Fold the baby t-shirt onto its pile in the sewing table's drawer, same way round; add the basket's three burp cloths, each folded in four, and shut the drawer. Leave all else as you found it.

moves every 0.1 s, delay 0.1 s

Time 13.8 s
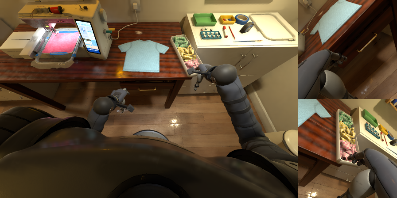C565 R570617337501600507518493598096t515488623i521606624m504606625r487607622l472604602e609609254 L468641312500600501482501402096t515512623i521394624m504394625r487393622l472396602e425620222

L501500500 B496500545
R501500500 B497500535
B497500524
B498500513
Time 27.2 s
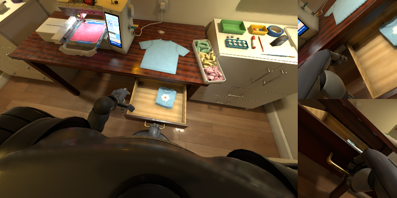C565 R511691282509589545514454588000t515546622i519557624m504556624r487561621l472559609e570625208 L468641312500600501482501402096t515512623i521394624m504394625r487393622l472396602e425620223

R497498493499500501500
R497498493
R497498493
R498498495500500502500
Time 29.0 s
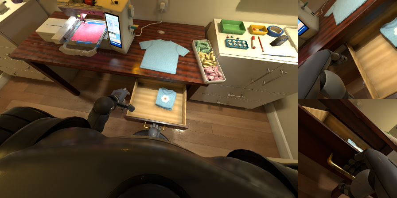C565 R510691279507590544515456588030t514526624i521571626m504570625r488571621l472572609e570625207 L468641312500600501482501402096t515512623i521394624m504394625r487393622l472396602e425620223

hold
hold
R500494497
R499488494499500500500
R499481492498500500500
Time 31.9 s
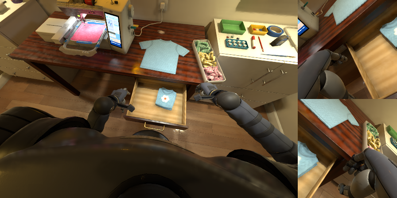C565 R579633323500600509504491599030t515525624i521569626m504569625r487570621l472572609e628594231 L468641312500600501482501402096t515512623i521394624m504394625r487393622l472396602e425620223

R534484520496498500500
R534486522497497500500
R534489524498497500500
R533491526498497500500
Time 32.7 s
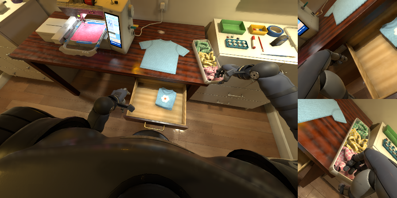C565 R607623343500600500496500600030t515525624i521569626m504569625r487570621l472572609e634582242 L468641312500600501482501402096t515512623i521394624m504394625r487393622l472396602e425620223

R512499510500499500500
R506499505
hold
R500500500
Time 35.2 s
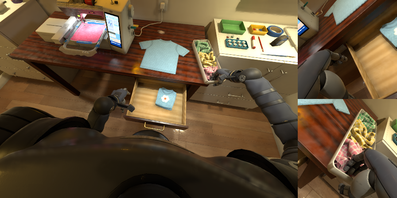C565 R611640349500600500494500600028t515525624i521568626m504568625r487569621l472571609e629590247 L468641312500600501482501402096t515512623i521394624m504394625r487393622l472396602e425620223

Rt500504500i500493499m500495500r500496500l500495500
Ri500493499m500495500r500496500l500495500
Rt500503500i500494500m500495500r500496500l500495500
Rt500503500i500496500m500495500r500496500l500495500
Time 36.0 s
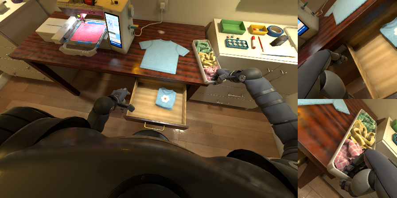C565 R611640349500600500495500600005t516534624i521554626m504555626r487559621l472558609e629590247 L468641312500600501482501402096t515512623i521394624m504394625r487393622l472396602e425620223

Rt500504500m500494499r500496500l500495500
Rt500501500i500501499r500495500l500494500
Rt501513495i499489497m500495497r500492500
Rt503527488i499481494m501492495
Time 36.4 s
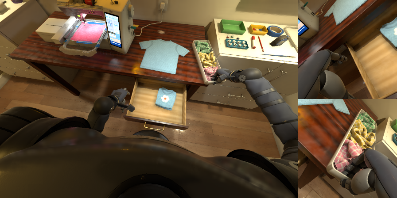C565 R611640349500600501494499600002t515536625i521554625m504552627r487554621l472552609e629590247 L468641312500600501482501402096t515512623i521394624m504394625r487393622l472396602e425620223

Rt505536480i498477490m501489493l501498499
Rt505536481r502492497
Ri501479490
Rt505536481
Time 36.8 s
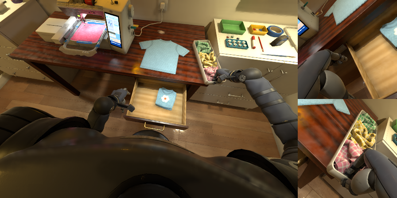C565 R611640349500600500494500600000t515537624i520549625m504550625r486551623l472549609e629589247 L468641312500600501482501402096t515512623i521394624m504394625r487393622l472396602e425620223

Rt505537481i498478489m501490495
hold
hold
R498500500
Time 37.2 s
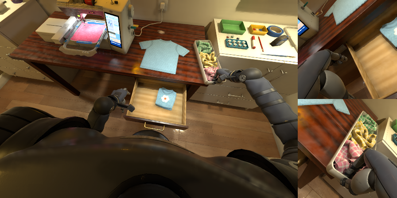C565 R611640349500600501494499600000t516537624i521549625m506550625r487550623l473549609e629589247 L468641312500600501482501402096t515512623i521394624m504394625r487393622l472396602e425620223

R495500501499501500500
R492500502500502500500
R490500503500503500500
R488500503500503500500
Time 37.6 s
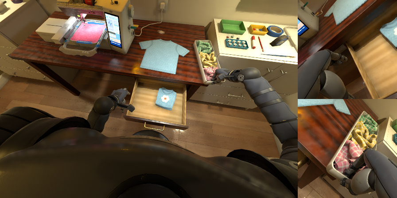C565 R609640350500600500495500600000t516537624i520549625m506549625r487550623l473548608e629590247 L468641312500600501482501402096t515512623i521394624m504394625r487393622l472396602e425620223

R486500504500504500500
R485500504500504499500
R485500504500504499500
R485500504500504500500e495504508
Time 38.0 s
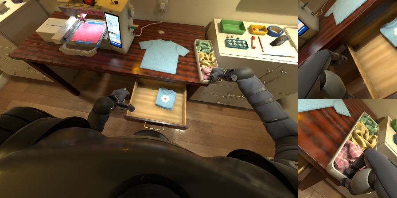C565 R603640351500600500501500600000t516537624i520549625m506549625r487549622l473548608e626593250 L468641312500600501482501402096t515512623i521394624m504394625r487393622l472396602e425620223

R485500504500503500500
R484500504500503500500
R485500503500504500500
R486500503500504500500
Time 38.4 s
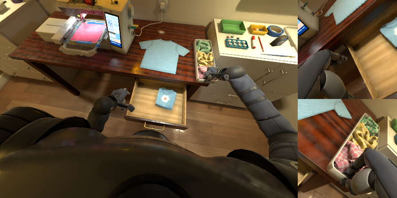C565 R596640353500600500506500600000t516537624i520549625m506549625r487548622l473548608e623595253 L468641312500600501482501402096t515512623i521394624m504394625r487393622l472396602e425620223

R486500503499504500500
R487500503500503500500
R490499503500502500500
R492499502500502500500
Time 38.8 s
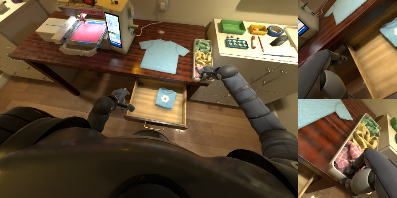C565 R590640354500600500511500599000t516537624i520549625m506549625r487548622l473548608e620598256 L468641312500600501482501402096t515512623i521394624m504394625r487393622l472396602e425620223

R494500501
hold
hold
hold
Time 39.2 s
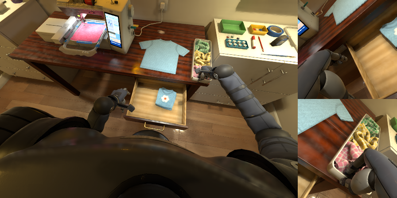C565 R588640355500600501513499599000t516537624i520549625m506549625r487548622l473548608e618599257 L468641312500600501482501402096t515512623i521394624m504394625r487393622l472396602e425620223

hold
R500500500499499500500
R500500500500498500500
R500500501500498500500
R500500501500497500500
R500500500500496500500
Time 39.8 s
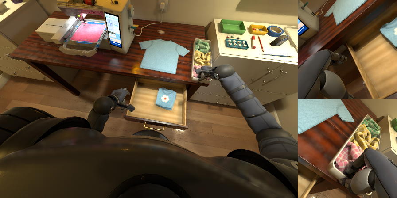C565 R588640355500600500511500599000t517537624i520549625m506549625r487547622l473548608e619599257 L468641312500600501482501402096t515512623i521394624m504394625r487393622l472396602e425620223

R500500500500497500500
R500500500500497500500
hold
R500500500500499500500
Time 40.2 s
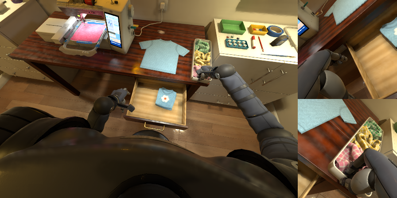C565 R588640355500600500506500600000t517538624i520550625m506548625r488546621l473548608e619598257 L468641312500600501482501402096t515512623i521394624m504394625r487393622l472396602e425620223

hold
hold
R500500500500505500500t503533483i499481491m499493496r500499499l500502501
R500500499500509500500t500517493i500495498m499502499r500503499l499507501
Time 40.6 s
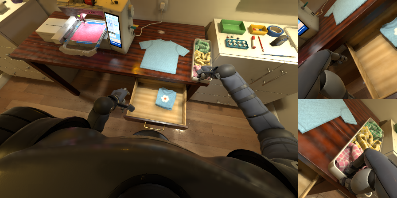C565 R588640355500600501506499600000t517538624i520550625m506548625r488546621l473548608e619598257 L468641312500600501482501402096t515512623i521394624m504394625r487393622l472396602e425620223

R499500499500507500500t499498499i501509500m499513501r499517502l499515501
R500500499t499490501i501514500r500514501l500516500
Rt498488501i500515499m499513501r501509499l500510500
Ri500510500m499507500r501507499l500506500
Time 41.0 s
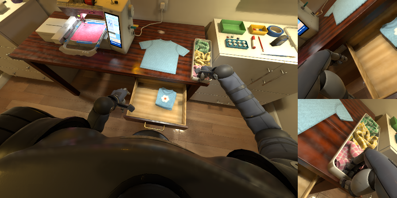C565 R588640355500600501514499599012t516533624i521560625m505560626r487561622l472564609e618600257 L468641312500600501482501402096t515512623i521394624m504394625r487393622l472396602e425620223

Rt500497500i500503500r500505500
Ri500499500
Rt500501500
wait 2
R500495500t500496500i500504500m500504500r500504500l500504500 L501499506500502500500t500492501i500508501m500508500r500508500l500506503
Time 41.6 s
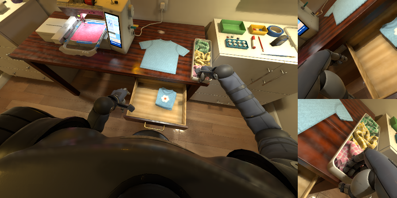C565 R588640355500600501514499599023t515528625i521565625m504566625r487566622l472568610e618600257 L468641312500600501482501402096t515512623i521394624m504394625r487393622l472396602e425620223

R500489499t500496500 L503497512500503500500t500489501i500512501m500512500r500512500l500509505
R500484499 L505496518499505500500t500488501i500513501m500512500r500512500
R499480500499499500500 L507494524499507500500t500488500i500511500m500512500r500512500l501506503
R500477500499498500500 L508492530499509500500t500488500i500511500m500512500r500512500l501509503
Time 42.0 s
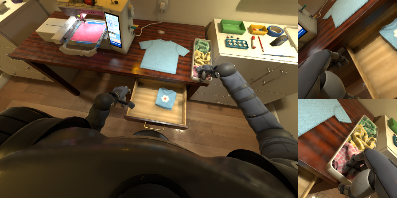C565 R588636354500600501514499599030t515524625i521569625m504569625r487570622l472572610e619598257 L470640317500600501478501403080t515501624i521407626m504405625r488405622l472403606e425622230

R499476500500495500500 L509490533500512500500t500488500i500510500m500512500r500512500l501510502
R498478500500491500500 L510488532500513500500t500488500i500511500m500512500r500512500l500513501
R497480502500488500500 L510487529500513500500t500489500i500512500m500512500r500512500
R494482503500486500500 L510486527500513500500t500491500i500511500m500511500r500510500l499504498
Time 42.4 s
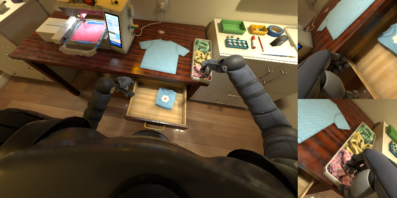C565 R587626354500600500506500600030t515524625i521569625m504570625r487570622l472572610e621595259 L474636331500600500462500408051t515487625i521420626m504420625r488420622l473417611e424625251

R492484504500486500500 L509485526500513500500t500493500i500506500m500505500r500505500l499507499
R490487505500486500500 L509484525500513499500t500497500m500503500r500503500l500504500
R489489505500487500500 L509484523500513499500t500501500i500501500l500505500
R490492505500489501500 L508485518500511500500t500496499i500503499m500502499
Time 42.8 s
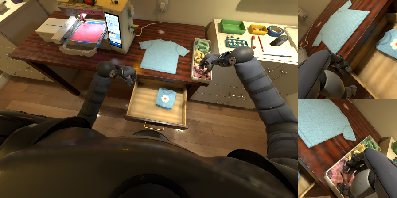C565 R584619356500600500484500599030t515524625i521569625m504570625r487570622l472572610e622591263 L478629343500600500443500418032t515477625i521430626m504430625r488429622l472426609e424623269

R491495505500490501500 L507487513501509500500t500498500i500501500m500501500
R492498504500492500500 L505490508501507499500i500499500m500499500
R494499502500495500500 L503493505500505499500m500499500
R497499501 L501496503
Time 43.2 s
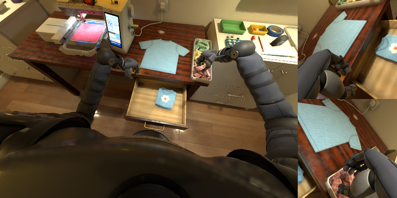C565 R580616358500600500470500595030t515524625i521569625m504570625r487570622l472572610e621590266 L481623349500600500432500427029t515475624i521431625m504431625r488430622l472428609e425620280

hold
R500500500500500500500
hold
B501500501
B508500501
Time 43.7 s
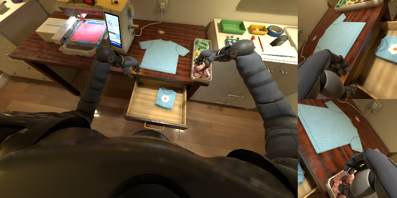C565 R579616359500600500468500595030t515524625i521569625m504570625r487570622l472572610e621590267 L481623350500600500430500428030t515476625i521430625m504430625r488430622l472428609e425619281

B522500501
B536500500
B547500500
B554500501
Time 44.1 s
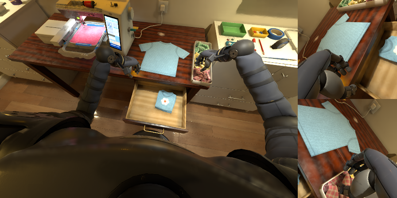C565 R579616359500600501468499595030t515524625i521569625m504570625r487570622l472572610e621590268 L481622350500600501431501428030t515476625i521430625m504430625r488430622l472428609e425619282

B555500501
B552500501
R500499499 L500499499 B545500501
B534500501
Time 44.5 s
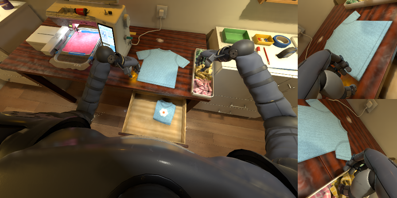C565 R579616358500600500468500595030t515524625i521569625m504570625r487570622l472572610e621590266 L481623350500600500431500428030t515476625i521430625m504430625r488430622l472428609e425619281

B519500501
hold
hold
hold
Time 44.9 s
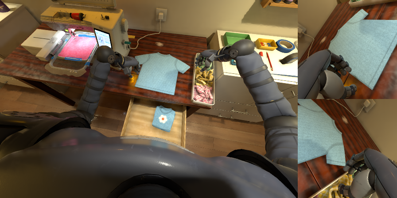C565 R579617358500600500468500595030t515524625i521569625m504570625r487570622l472572610e621590266 L481623350500600500431500428030t515476625i521430625m504430625r488430622l472428609e425619280

hold
hold
hold
hold
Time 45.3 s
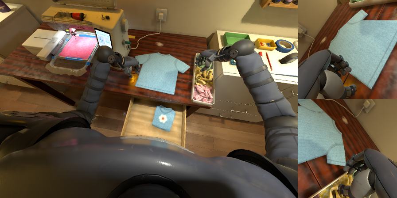C565 R579616358500600500468500595030t515524625i521569625m504570625r487570622l472572610e621590266 L481623350500600500431500428030t515476625i521430625m504430625r488430622l472428609e425619281

R498499502500499500500 L505499498500502500500
R497500507500497500500 L512500498500504500500
R496502511500495500500 L519501497500507500500
R494502513500494500500 L525501495500509500500
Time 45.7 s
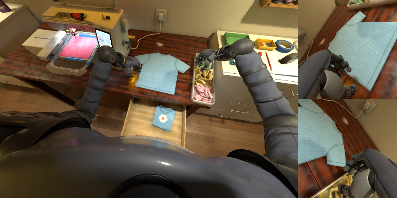C565 R579616360500600500466500594030t515524625i521569625m504570625r487570622l472572610e620590268 L484622349500600500428500430030t515476625i521430625m504430625r488430622l472428609e426619282

R493503516500493500500 L531502494500511500500
R492506518500491500500 L536503493500513500500
R492508519500491500500 L538504492500513500500
R492509518500491500500 L538505492500513500500
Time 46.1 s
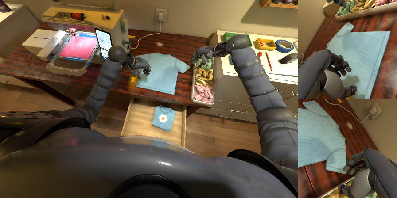C565 R576618367500600500455500589030t515524625i521569625m504570625r487570622l472572610e616589275 L497623347500600500418500443030t515476625i521430625m504430625r488430622l472428609e432619287

R493509517501491500500 L537506492500514500500
R493510516501491500500 L536506492500514500500
R493511515500491500500 L536506492500514499500e513495513
R494513514500492500500 L536507491500514499500e506490518
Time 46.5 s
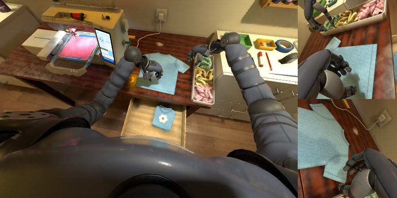C565 R572622375500600500443500582030t515524625i521569625m504570625r487570622l472572610e610589282 L514626344499600500408499462030t515476625i521430625m504430625r488430622l472428609e441618291

R494515513501494500500 L535510489500512499500e505490516
R493517512500495500500 L534513487500511499500e507491514
R494520511500495500500 L533517486500511500500e507491514
R496523510501495500500 L529520487500511500500e506490514
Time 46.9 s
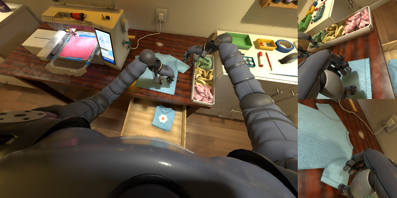C565 R569629381500600500435500576030t515524625i521569625m504570625r487570622l472572610e603589288 L530630339500600500402500481030t515475625i521430625m504430625r488430622l472428609e444613299

R497525506501496500500 L521521491500509499500e505495507
R498523502 L512521495500507499500
R499518500500499500500 L506518498
R500513500 L502513499
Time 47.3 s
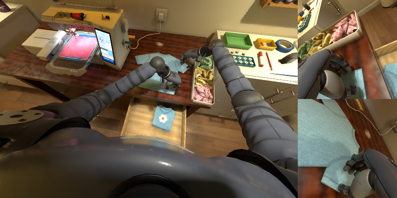C565 R568639383500600500431500572030t515524625i521569625m504570625r487570622l472572610e598590290 L540639335499600500400499495030t515475625i521430625m504430625r488430622l472428609e447611302

R501507500 L500507499
R500502500
hold
L500500500
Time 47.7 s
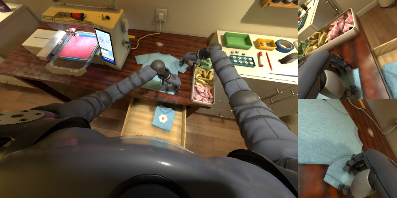C565 R568643384500600500430500571030t515524625i521569625m504570625r487570622l472572610e597591290 L540643335500600500400500496030t515475625i521430625m504430625r488430622l472428609e448612301

hold
R500502500502500501500 L499501501500500498500
R501503499503500502500 L499502501500500496500
R501502499502500502500 L499502500500500497500
hold
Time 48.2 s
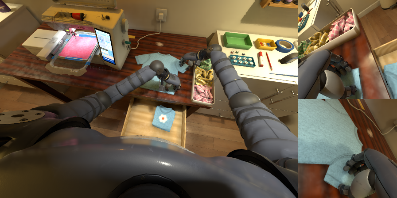C565 R568644384498600502430497571030t515524625i521569625m504570625r487570622l472572610e597592289 L540644335503600500400503495030t515475625i521430625m504430625r488430622l472428609e446612300

hold
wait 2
R500502500 L501501501
R500503500 L501502501
L500502500
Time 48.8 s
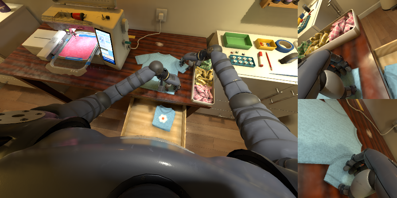C565 R568644384497600503430496571030t515524624i521569625m504570625r487570622l472572610e597592289 L540644335504600500400504495030t515476625i521430625m504430625r488430622l472428609e446613300

hold
hold
Rt500505500i500496500m500496500r500496500l500496500 Lt500496500i500505500m500503500r500504500l500504500
Rt500506500m500495500r500495500l500495500 Lt500495500m500504500r500505500l500505500
Rt500506500i500495500m500495500r500495500l500494500 Lt500495500i500506500m500504500r500505500l500505500
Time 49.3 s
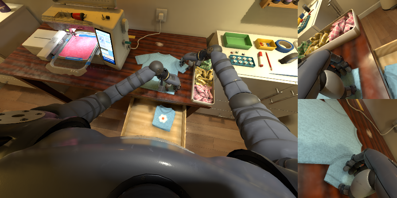C565 R568644384497600503430496571027t515526625i521567625m504568625r487568622l472570610e597592289 L540644335504600500400504495027t515474625i521433626m504432625r488432622l472430609e446613300

Rt500506500i500495500m500495500r500495500l500494500 Lt500495500i500506500m500504500r500505500l500505500
Ri500495500m500495500r500495500l500494500 Lt500495500i500506500m500504500r500505500l500505500
Rt501505500i500495500m500495500r500495500l500494500 Lt500495500i500506500m500504501r500505500l500505500
Rt501505500i500495500m500494500r500495500l500494500 Lt501495500i500506500m500504501r500505500l501505500
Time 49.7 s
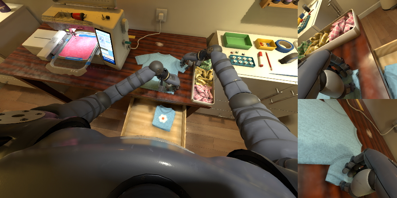C565 R568644384497600503430496571014t514532625i521561625m504561626r487561622l472562610e597592289 L540644335504600500400504495015t514469625i521440626m504437625r488439622l472437609e446613300

Rt500505500i500495500m500494500r500495500l500494500 Lt501494500i500506500m500505500r500505500l501505500
Rt500505500i500495500m500494500r500495500l501493500 Lt501494500i500507500m500506500r500505500l500505500
Rt500506500i500494500m500494500r500495500l501493499 Lt500494499i500507499m500506499r500506500l500505500
Rt500506500i500494500m500494500r500494500l500494499 Lt500494499i500507498m500506499r500506500l500505500
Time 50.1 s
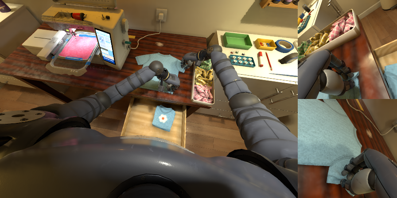C565 R568644384497600503430496571003t515537625i521556626m504554626r487555622l472554610e597592289 L540644335504600500400504495003t515463625i521447626m504443626r488445622l472443609e446613300

Rt500507499i500494499m500494499r500494500 Lt500494499m500506499r500506500l500505500
Rt500508499i500493498m500495499r500494500l500498500 Lt500498499m500505500r500505500l500505500
Rt501510497 Li500502499m500505500
Rt503524490i498487495m501493496 Lt500497499m500503500
